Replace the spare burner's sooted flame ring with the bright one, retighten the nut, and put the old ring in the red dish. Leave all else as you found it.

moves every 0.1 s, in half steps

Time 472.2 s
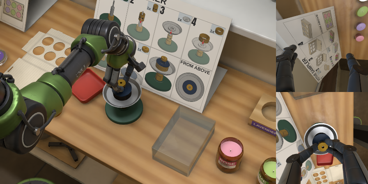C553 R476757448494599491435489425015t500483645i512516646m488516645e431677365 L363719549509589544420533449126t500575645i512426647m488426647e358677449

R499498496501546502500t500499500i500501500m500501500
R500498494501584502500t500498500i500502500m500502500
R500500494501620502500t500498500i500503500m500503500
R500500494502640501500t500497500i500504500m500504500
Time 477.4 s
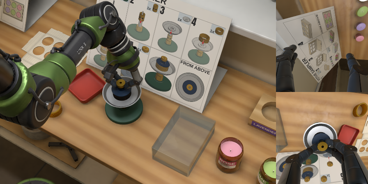C553 R476757448489599503406488532015t500483644i512517646m488513645e434675375 L363719549509589544420533449126t500575645i512426647m488426647e358677449

R499498498502344499500
R499498498502350499500
R499498498503358497500
R501498498503384497500
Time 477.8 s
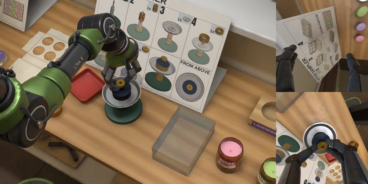C553 R475757448489599493415487449015t500483644i512517646m488513645e432677367 L363719549509589544420533449126t500575645i512426647m488426647e358677449

R505496497505428497500
R507496498
R507496498502490499500
hold
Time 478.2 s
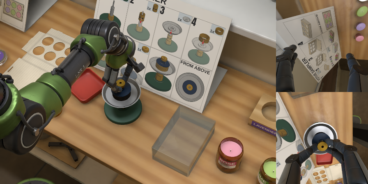C553 R475757448493599492435489425015t500483644i512517646m488513645e431677364 L363719549509589544420533449126t500575645i512426647m488426647e358677449

hold
R503498497502502499500t500516493i500483493m500488495
R502498494502510499500t500506498i500493498m500495498
R502498492501544498500t500499500i500501500m500501500
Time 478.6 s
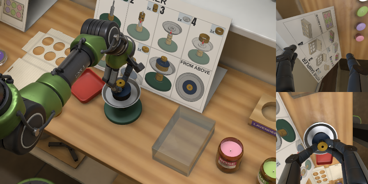C553 R475757448493599492434489426016t500482644i512517646m488514646e431677364 L363719549509589544420533449126t500575645i512426647m488426647e358677449

R502498492500584500500t500498500i500502500m500502500
R505498491500618500500t500498500i500503500m500503500
R504498493501640498500t500498500i500505500m500503500
R502496494499650498500t500495500i500506500m500509500
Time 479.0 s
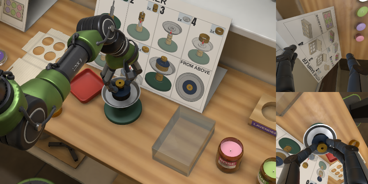C553 R475757447488599497405488473023t500478644i512520646m488518646e432677367 L364719549509589544420533449126t500575645i512426647m488426647e358677449

R501496496499654496500t500494500m500510500
R501496498499656498500t500497501
R501496496499656498500t500499501i500502501m500503501
R499496496498654499500m500499501
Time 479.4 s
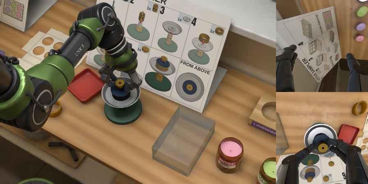C553 R475757447491599507419489557035t500474645i512525646m488527646e435674376 L363719549509589544420533449126t500575645i512426647m488426647e358677449

R497496495498654499500
R497498497498654499500m500499500
R497498497498654501500
R497496497499654502500
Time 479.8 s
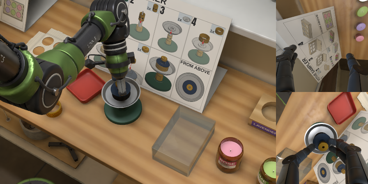C553 R475757447500599511493489599035t500473645i512526647m488526647e440672383 L363719549509589544420533449126t500575645i512426647m488426647e358677449

R496496499499654502500
R496496499499654502500
R496498501499654502500
R496498501501656502500
